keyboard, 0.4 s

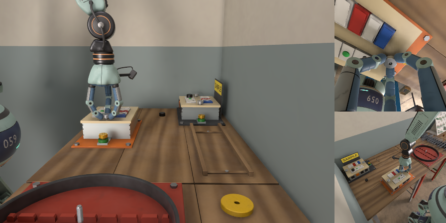R -182 192 736, -1 100 0, 4 0 -100, 18, tips 0 -17 145, 15 8 145, -15 9 145. Base. Camera 271, 0 24 97, 100 0 0

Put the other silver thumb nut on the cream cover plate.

> e48 x15
